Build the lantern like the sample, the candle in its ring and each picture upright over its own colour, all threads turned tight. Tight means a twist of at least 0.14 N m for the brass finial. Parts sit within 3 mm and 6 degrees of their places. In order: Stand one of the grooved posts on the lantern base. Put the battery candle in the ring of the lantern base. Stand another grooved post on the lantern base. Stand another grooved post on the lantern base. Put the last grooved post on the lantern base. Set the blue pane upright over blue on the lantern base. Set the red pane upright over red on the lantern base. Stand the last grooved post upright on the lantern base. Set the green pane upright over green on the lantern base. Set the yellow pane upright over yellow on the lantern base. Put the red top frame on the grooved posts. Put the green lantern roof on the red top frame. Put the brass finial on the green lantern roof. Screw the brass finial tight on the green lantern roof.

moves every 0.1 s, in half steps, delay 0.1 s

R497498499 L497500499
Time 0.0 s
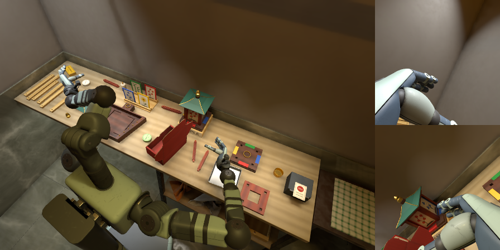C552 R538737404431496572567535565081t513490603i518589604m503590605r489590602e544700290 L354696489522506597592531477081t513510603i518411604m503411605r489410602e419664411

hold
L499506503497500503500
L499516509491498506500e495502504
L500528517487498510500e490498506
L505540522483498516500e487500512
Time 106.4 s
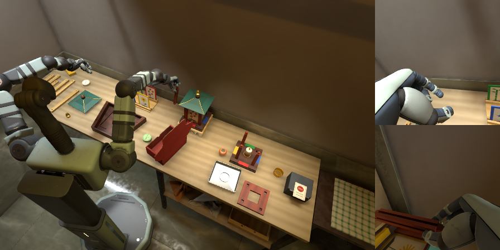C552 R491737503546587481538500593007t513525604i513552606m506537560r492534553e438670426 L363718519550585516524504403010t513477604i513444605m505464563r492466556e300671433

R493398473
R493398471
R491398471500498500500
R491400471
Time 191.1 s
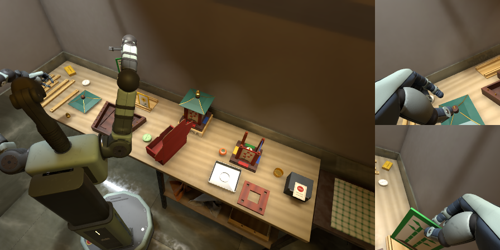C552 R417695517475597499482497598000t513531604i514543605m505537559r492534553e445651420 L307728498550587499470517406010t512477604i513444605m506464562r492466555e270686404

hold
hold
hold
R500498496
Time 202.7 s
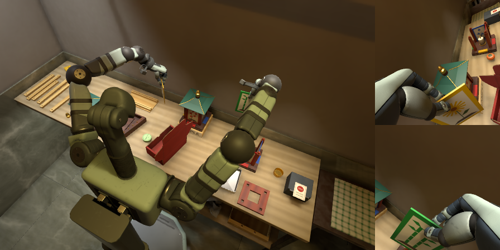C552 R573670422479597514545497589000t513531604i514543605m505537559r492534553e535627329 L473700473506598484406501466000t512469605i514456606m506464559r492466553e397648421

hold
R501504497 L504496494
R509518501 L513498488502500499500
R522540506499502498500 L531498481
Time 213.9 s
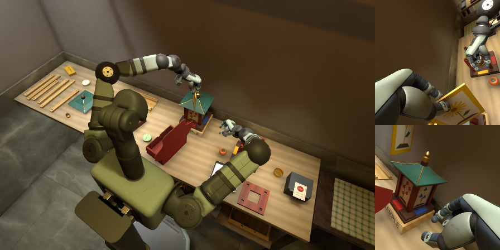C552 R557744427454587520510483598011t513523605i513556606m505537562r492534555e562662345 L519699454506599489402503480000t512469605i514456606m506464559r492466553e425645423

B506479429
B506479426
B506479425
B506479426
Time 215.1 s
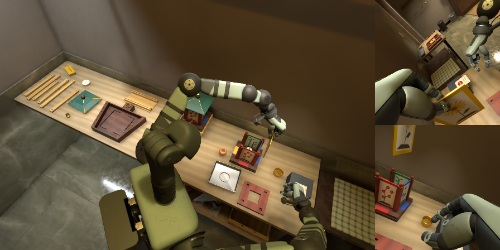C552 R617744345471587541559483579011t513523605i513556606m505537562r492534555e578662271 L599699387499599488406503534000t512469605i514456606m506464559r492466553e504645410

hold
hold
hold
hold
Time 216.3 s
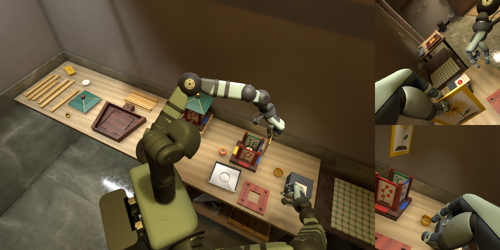C552 R617744345471587541559483579011t513523605i513556606m505537562r492534555e578662270 L598702391499599488406503534000t512469605i514456606m506464559r492466553e504646411

L477552572
L475556577
L475556577
L474554575
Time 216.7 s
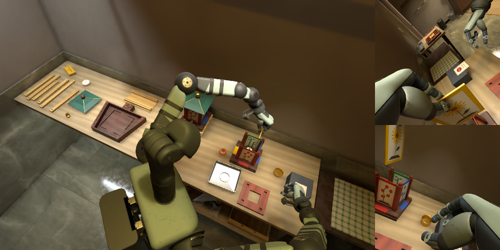C552 R617744345471587541559483579011t513523605i513556606m505537562r492534555e578662270 L593714407499599487406503534000t512469605i514456606m506464559r492466553e501651418

L477550572502500499500
L479548565
L483534548
L490520528
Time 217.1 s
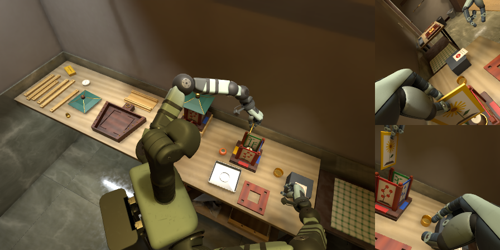C552 R617744345471587541559483579011t513523605i513556606m505537562r492534555e578662270 L588725422499599488406503535000t512469605i514456606m506464559r492466553e498658424

L494508511
hold
hold
hold
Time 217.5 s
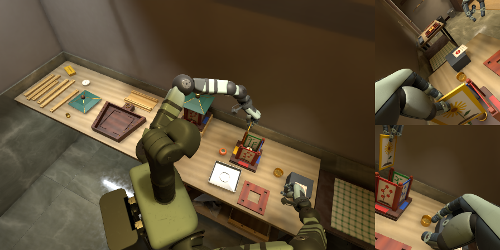C552 R617744345471587541559483579011t513523605i513556606m505537562r492534555e578662270 L588727425499599488406503535000t512469605i514456606m506464559r492466553e498660425

hold
hold
L499498496
L498496494
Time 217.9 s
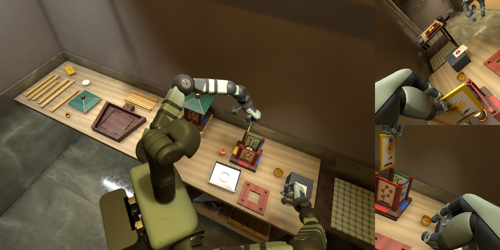C552 R617744345471587541559483579011t513523605i513556606m505537562r492534555e578662270 L588727425499599488406503535000t512469605i514456606m506464559r492466553e498660425

hold
hold
hold
L496502500500498500500
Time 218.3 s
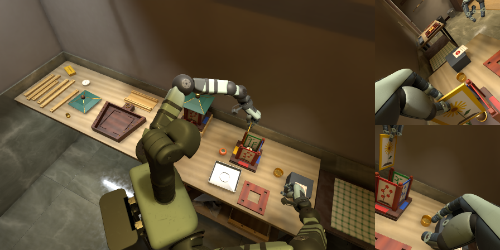C552 R617744345471587541559483579011t513523605i513556606m505537562r492534555e578662270 L588727425499599488406503535000t512469605i514456606m506464559r492466553e498660425

L494506500501496502500
L494506500
L495506498501498502500
L495510498
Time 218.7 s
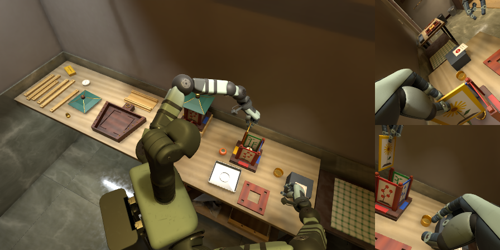C552 R617744345471587541559483579011t513523605i513556606m505537562r492534555e578662270 L587728425499599488406503533000t512469605i514456606m506464559r492466553e498660425

L497512497
L496508495
L495500493
L495496493
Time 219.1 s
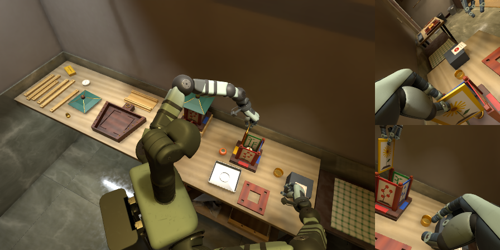C552 R617744345471587541559483579011t513523605i513556606m505537562r492534555e578662270 L587730425498599488405502532000t512469605i514456606m506464559r492466553e498660425

L496498495
L501502502495500504500
L503506507491500506500
L504504509491500504500
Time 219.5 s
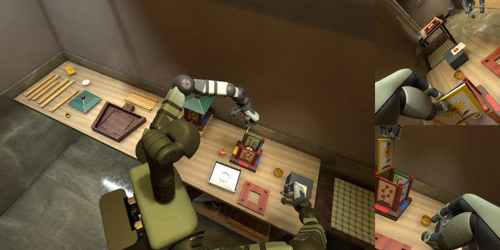C552 R616744345471587541559483579011t513523605i513556606m505537562r492534555e578662270 L587731425496599486405501532000t512469605i514456606m506464559r492466553e499661425

L501502508494500502500
L500500504496500501500
L501500502496500501500
L500500500
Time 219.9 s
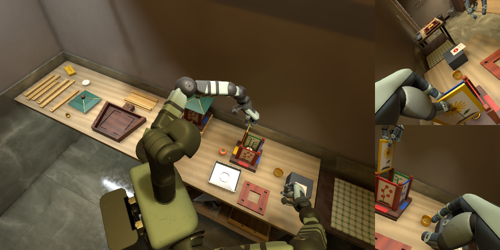C552 R617744345471587541559483579011t513523605i513556606m505537562r492534555e578662270 L587732427494598481405500532000t512469605i514456606m506464559r492466553e501663425

hold
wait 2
L497498499
L499498498498500501500
L499500498
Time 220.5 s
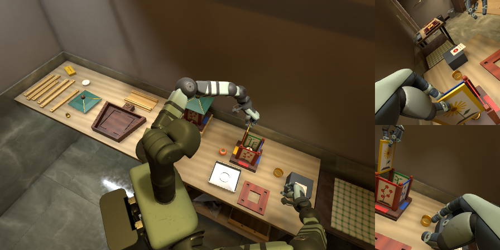C552 R617744345471587541559483579011t513523605i513556606m505537562r492534555e578662270 L588732427494598481405500532000t512469605i514456606m506464559r492466553e502664425

L499504498
L497506499
L497504499
L497502497
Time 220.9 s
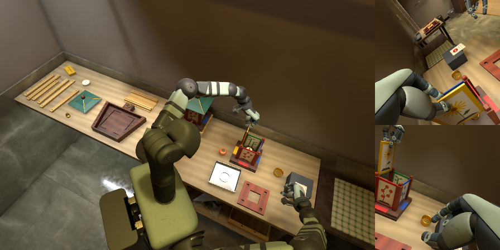C552 R617744345471587541559483579011t513523605i513556606m505537562r492534555e578662270 L588733427493598480405500532000t512469605i514456606m506464559r492466553e502665425

hold
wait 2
Rt500499500i500502500m500500501
Rt500492501i500510501m499499509r500499504
Rt500480501i500522501m498511529r499501521
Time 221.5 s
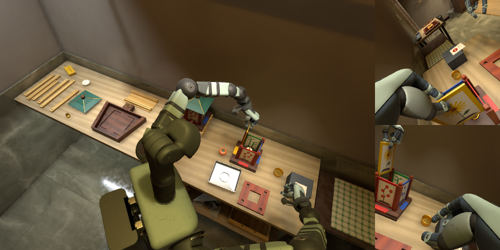C552 R617744345471587541559483579011t513523605i513556606m505537562r492534555e578662270 L588733427493598480405500532000t512469605i514456606m506464559r492466553e502665425

Rt500472499i501526499m497537540r498522542
Rt500473498i504523498m498550533r498552542
Ri505514497m500538516r499552527
Rm501522502r500534507
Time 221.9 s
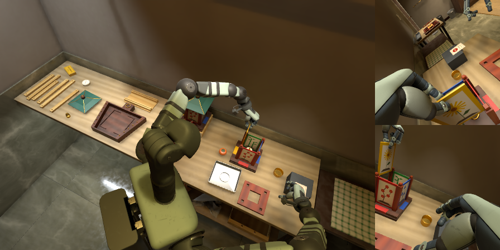C552 R617744345471587541559483579073t512494604i515585605m503574605r490563602e578662270 L588733427493598480405500532000t512469605i514456606m506464559r492466553e502665425

Rm501510499r500514498
Rm500507500r500508498
Rm500504500
hold
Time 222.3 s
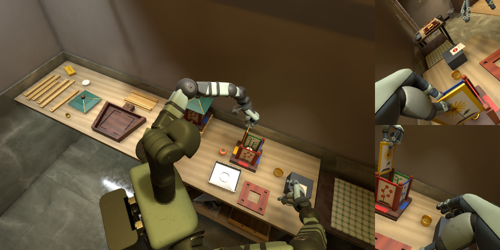C552 R617744345471587541559483579081t512490603i518586605m504588605r490587602e578662270 L588733427493598480405500532000t512469605i514456606m506464559r492466553e502665425

Rr500501500
L497506499
L497520499
L497534499
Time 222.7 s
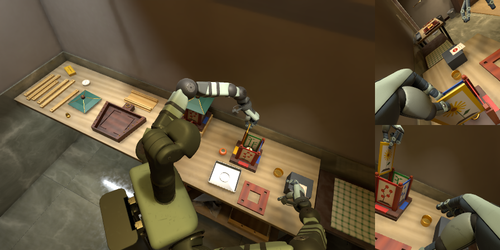C552 R617744345471587541559483579081t512489603i518585605m504590605r490590602e578662270 L588735427493598480405500532000t512469605i514456606m506464559r492466553e503667426

L497542499
L497550497
L497558497500502500500
L495566498
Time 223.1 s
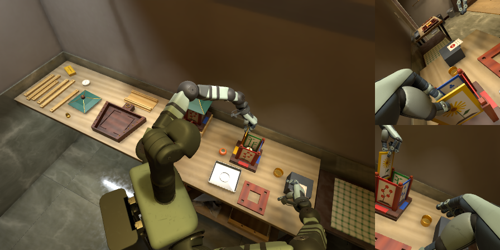C552 R617744345471587541559483579081t512489603i518585605m504590605r490590602e578662270 L588744427493598480405500532000t512469605i514456606m506464559r492466553e504670426

L497568497
L497562499
L497552497
L497538497
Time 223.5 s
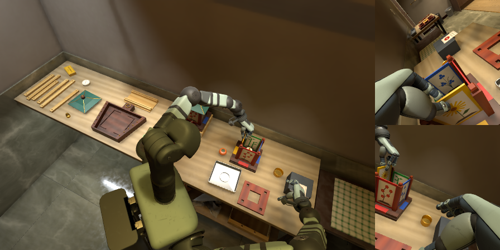C552 R617744345471587541559483579081t512489603i518585605m504590605r490590602e578662270 L588759427493598479406500533000t512469605i514456606m506464559r492466553e507679427

L497524497
L497512497t501498500i500501500
L497504499t500499500i500499500
L497500499t500501500
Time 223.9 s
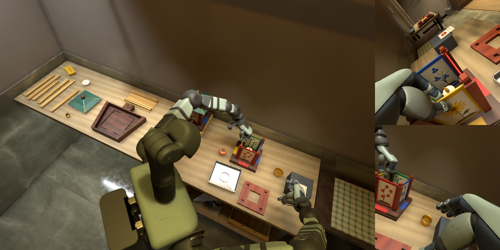C552 R617744345471587541559483579081t512489603i518585605m504590605r490590602e578662270 L587765427493598480406500533000t512469605i514456606m506464559r492466553e508683427

Li500499500
Lt500501500i500498501
Lt500501500i499496501
Lt500504499i499492500
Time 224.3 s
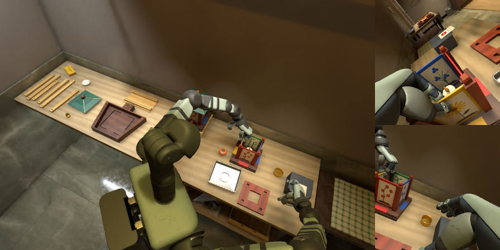C552 R617744345471587541559483579081t512489603i518585605m504590605r490590602e578662270 L587765427493598480406500533000t512471605i514456606m506464559r492466553e508683427

Lt500507499i498489499m500500501r500500501
Lt501508499i499490499m500500502
Lt500505500r500500502
Lt501501500m500500502
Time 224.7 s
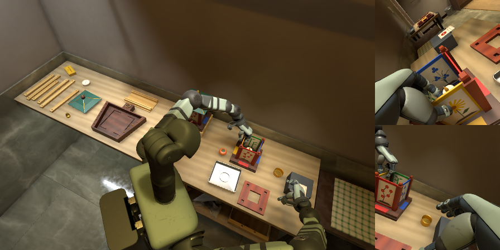C552 R617744345471587541559483579081t512489603i518585605m504590605r490590602e578662270 L587765427493598480406500533008t512476604i513447605m506464560r492466554e508683427

Lt500499500
R495504498499500498500t500508501i500499500m500496500r500496500 L499492498
R488514498496498495500t500511501i500495500m500493500r500492500 L499482496
R475532497490496491500t500514501i500492500m500490500r500490500 L497464497e494488502
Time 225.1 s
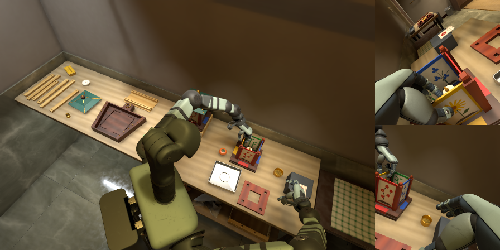C552 R616745345472587540559483579081t512491603i518585606m504589605r490590602e578662270 L588765427493598480406500533011t513477604i513444605m506464562r492466555e508683427

R460554497484494487500t500506500i500494499m500489500r500489500 L499442496
R450568499479494485500t500505500m500495500r500494500 L502434478496498500500
R445578498477494481500t500503500i500502499m500495500r500494500 L509436453490494497500
R445580496477492479500i500499499m500496500 L516440433485490495500
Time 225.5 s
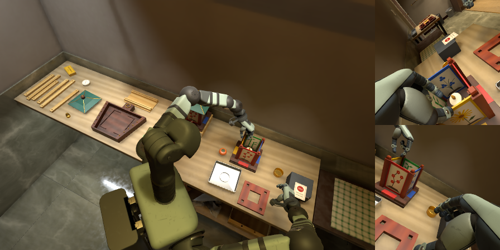C552 R609756345478593529555487583062t513503604i517575606m504578605r490577602e577662277 L588754425493597478405501533011t512477604i513444605m506464562r492466555e505677427

R445582496475492480500t500504500i500499500m500499500 L521444418483488494500
R447580498475492482500t500504500 L522446411480488493500
R449574497478492483500t500499500i500499500m500499500 L522446411480488493500
R458560497483494485500t500498500i500498500 L521450414480488493500
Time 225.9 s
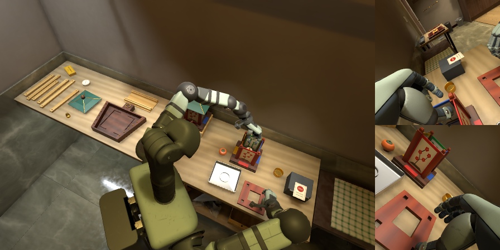C552 R596776344493599508547496588056t513507604i517575605m504576605r490574602e575667293 L593740406501593464403510522011t512477604i513444605m506464562r492466555e502671428

R471540497489496489500t500498500 L520450416482490492500
R484520498493498494500 L517458429485492495500
R493506499 L510472451490494496500
L506484472495496498500e504510500
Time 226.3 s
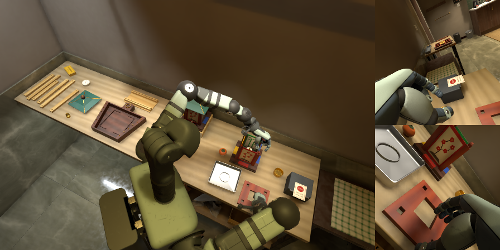C552 R591784343500600500545500589056t513505604i517573605m504574605r490574602e573670298 L598731391507588454402516514011t512477604i513444605m506464562r492466555e503670427

L502494488497498499500e504510500
hold
L497498499
hold
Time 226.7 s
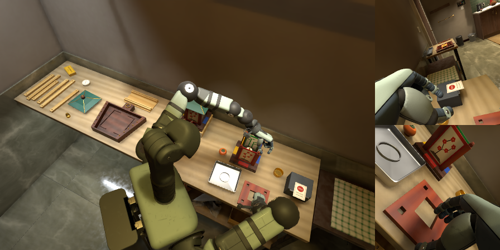C552 R591784344500600500545500589056t513505604i517573605m504574605r490574602e573670299 L599730387509587451402517512011t512477604i513444605m506464562r492466555e503671427

hold
hold
R500498496
hold
hold
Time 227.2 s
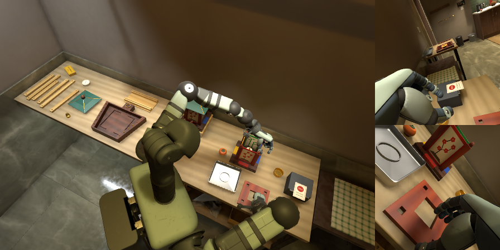C552 R591784343500600500545500589056t513505604i517573605m504574605r490574602e573670299 L599730387509587451402517512011t512477604i513444605m506464562r492466555e503671427

hold
R500506500
R501516502
R502530506
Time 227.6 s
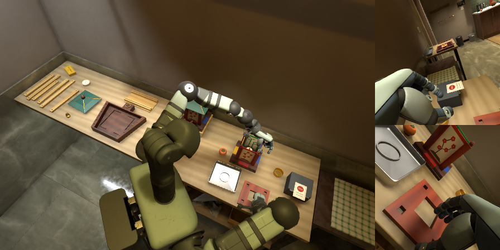C552 R592785344500600500545500589056t513505604i517573605m504574605r490574602e574671299 L599730387509587451402517512011t512477604i513444605m506464562r492466555e503671427

R503540507
R503542507
R501538504
R498534501
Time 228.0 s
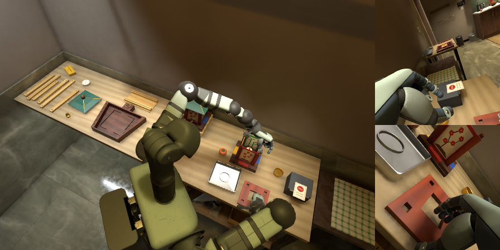C552 R593794345500600500545500589056t513505604i517573605m504574605r490574602e575679300 L599730387509587451402517512011t512477604i513444605m506464562r492466555e503671427

R497528499
R499516498
hold
hold
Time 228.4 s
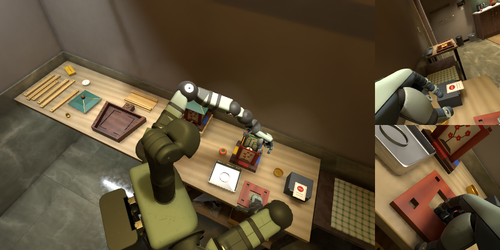C552 R593799346500600500545500589056t513505604i517573605m504573605r490574602e575684301 L598729387509587451402517512011t512477604i513444605m506464562r492466555e503671427

Rt500502500i500499500m500498500r500498500
Rt500506500i500496500m500495500r500495500
hold
Ri500495500m500495500r500495500
Ri500495500m500495500r500495500
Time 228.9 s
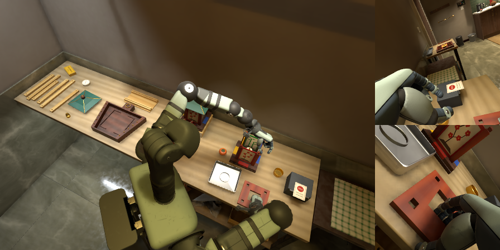C552 R593799346500600500545500589052t513506604i517571605m504570605r490570602e575684301 L599730387509587451402517512011t512477604i513444605m506464562r492466555e503671427

Rt500505500i500495500m500495500r500495500
Rt500505500i500495500m500495500r500495500
Rt500505500i500495500m500496500r500495500
Rt500506500i500495500m500496500r500495500
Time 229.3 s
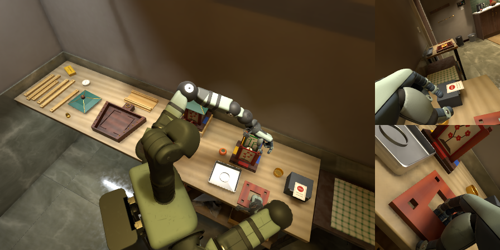C552 R593799346500600500545500589045t513509604i517568605m504565605r490564602e575684301 L599730387509587451402517512011t512477604i513444605m506464562r492466555e503671427

Ri500495500m500496500r500495500
Rt500501500i500495500m500496500r499500500
Ri500494500m500501500r500501500
hold
Ri500494500
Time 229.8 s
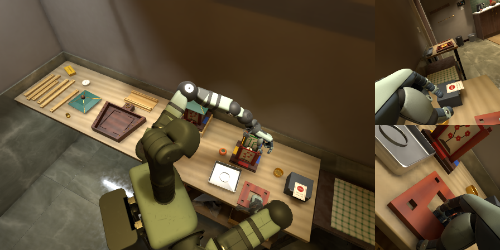C552 R593799346500600500545500589041t512509604i517564606m504562605r489562602e575684301 L599730387509587451402517512011t512477604i513444605m506464562r492466555e503671427

Ri500493500
hold
Rt500502500i500497499
Rt501513499i500491498m500497500r500499500
Rt502524496i500486496m500494499r500497499
Rt502531493i500481495m500492498r500496499
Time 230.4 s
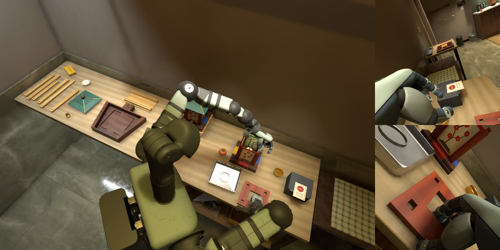C552 R593799346500600501545499589039t513510604i518561606m504562605r490562602e575684301 L599730387509587451402517512011t512477604i513444605m506464562r492466555e503671427

R496502495
R496492495t502530492i499480494m500491497
R499478496
R507450497500502500500
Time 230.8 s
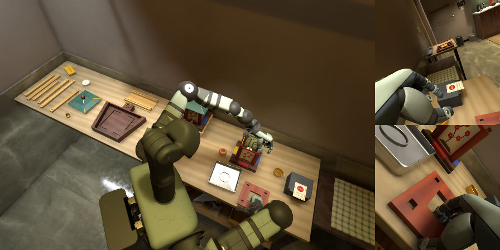C552 R592798346500600500545500589037t513512605i518561606m504561605r490562602e575684301 L599730387509587451402517512011t512477604i513444605m506464562r492466555e503671427

R516428496500504500500
R528414495502506499500
R541408494502508499500
R547408494500510500500
